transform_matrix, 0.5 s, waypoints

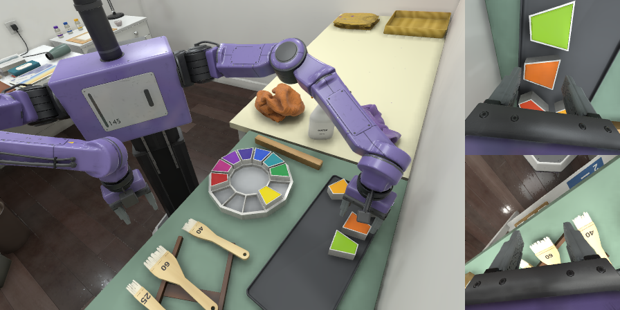R 382 -45 983, 0 0 -100, -22 97 0, 67. L 590 495 926, -1 0 -100, -87 -49 1, 68. Base. Camera 852 141 1534, -71 14 -69, 30 94 -12
right matrix: -0.975 -0.223 -0.002 0.382 -0.223 0.975 0.003 -0.045 0.001 0.003 -1.000 0.983; gripper: 0.067
left matrix: 0.486 -0.874 -0.011 0.590 -0.874 -0.486 -0.004 0.495 -0.002 0.011 -1.000 0.926; gripper: 0.068
base: 0.000 0.000 0.000

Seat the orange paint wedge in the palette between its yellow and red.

right matrix: -0.975 -0.223 -0.002 0.381 -0.223 0.975 0.003 -0.045 0.001 0.003 -1.000 0.983
left matrix: 0.510 -0.860 0.007 0.593 -0.860 -0.510 -0.001 0.497 0.005 -0.005 -1.000 0.896
